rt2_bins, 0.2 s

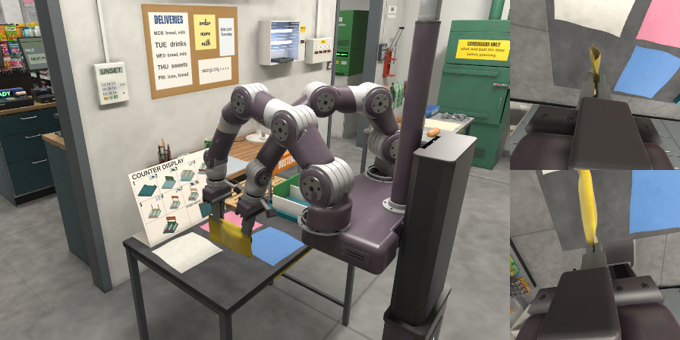R 365 150 199, 23 0 -97, 0 -100 0, 2. L 499 149 196, 1 0 -100, 1 -100 0, 9. Base. Camera -342 923 832, 61 -70 -37, -76 -65 -1

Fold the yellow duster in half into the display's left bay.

0 128 127 128 128 128 128 255 128 127 128 128 128 128 236 131 97 128
